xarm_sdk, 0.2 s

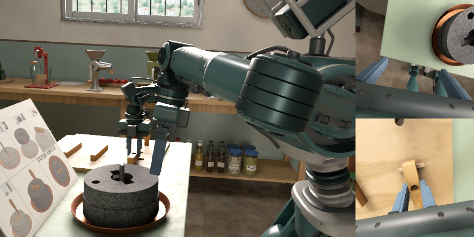R 523 -322 56, 0 1 -100, -100 10 0, 23. L 394 201 230, 14 1 -99, 0 -100 -1, 110. Base. Camera 344 883 473, 2 -97 -22, -100 -3 5
right.set_servo_cartesian([523.3, -321.6, 55.6, -180.0, 0.3, -95.6])
right.set_gripper_position(180)
left.set_servo_cartesian([394.4, 201.4, 229.6, -179.7, -8.2, 0.2])
left.set_gripper_position(850)
base.move(0.0, 0.0, 0.0)

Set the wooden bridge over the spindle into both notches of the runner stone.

right.set_servo_cartesian([523.8, -319.5, 72.6, -180.0, 0.3, -94.6])
right.set_gripper_position(3)
base.move(0.0, -0.1, 0.0)
